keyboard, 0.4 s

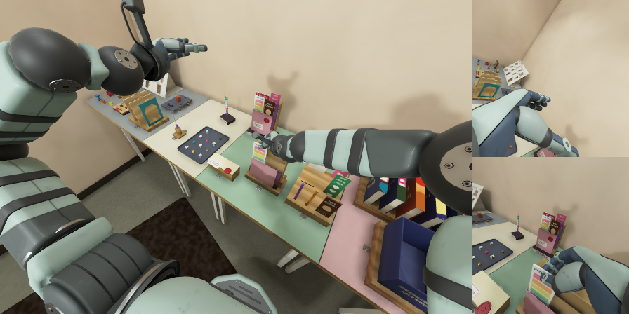R 93 434 434, -48 82 30, 48 -4 88, 0, tips 14 38 103, 19 51 104, 5 50 104, -8 34 51. L -101 120 458, 81 7 58, 58 -11 -81, 81, tips 13 10 103, 18 -89 104, 3 -89 105, -11 -90 102. Base. Camera 673, 0 75 66, 100 0 0

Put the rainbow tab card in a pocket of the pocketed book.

R> d49 r24 s35 k1 e1 l1 z4 thumb 0 -5 1 index 0 4 1 middle 0 4 1
